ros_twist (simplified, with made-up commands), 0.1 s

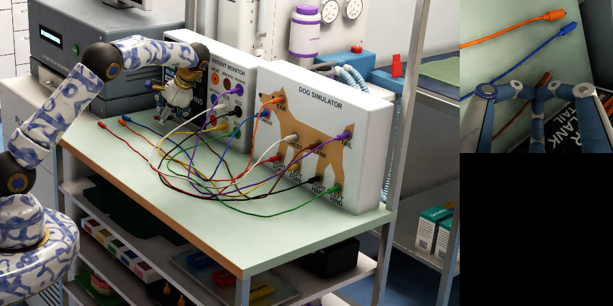R 589 161 32, -9 49 -87, 79 57 24, 1, tips 0 -10 132, 7 2 128, -6 6 132. Base. Camera -543 -1580 842, 57 72 -40, 80 -60 5

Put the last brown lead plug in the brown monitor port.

twist: {linear: {x: -0.018, y: 0.003, z: 0.035}, angular: {x: 0.03, y: -0.08, z: -0.35}}
gripper: {position: 0.000}
thumb: {thumb_x: 0.000, thumb_y: -0.018, thumb_z: 0.003}
index: {index_x: 0.021, index_y: 0.011, index_z: 0.013}
middle: {middle_x: -0.009, middle_y: 0.011, middle_z: 0.012}
cmd_vel: {linear: {x: 0.000, y: 0.000}, angular: {z: 0.00}}
